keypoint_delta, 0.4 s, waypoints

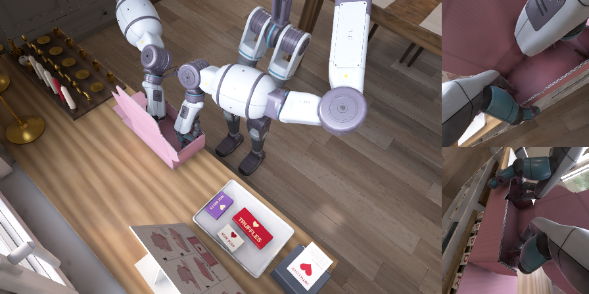R -226 934 700, -47 87 -16, 34 2 -94, 0, tips 19 46 153, 28 63 154, 6 64 152. L -28 915 644, 42 91 3, 58 -30 76, 34, tips 67 -29 149, 27 -125 155, 8 -41 86. Camera 1720, 5 83 55, 100 -6 0

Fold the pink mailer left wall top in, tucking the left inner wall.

R500501499t506522492i501486494m500497498 L500500498497501498503499505t499500500i499501501m500500499
